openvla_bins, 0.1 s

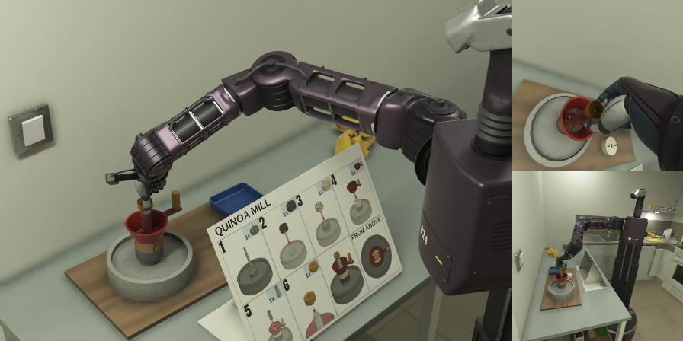R -221 67 1627, -1 83 56, -24 -54 81, 18, tips 13 18 105, 13 61 106, 6 36 62, -8 34 56, -18 33 50. Base. Camera 1175, 1 -82 -57

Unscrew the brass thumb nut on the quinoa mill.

127 127 128 128 136 133 47 128 130 127 128 126 128 128 128 128 128 128 128 128 128 128 128 128 128
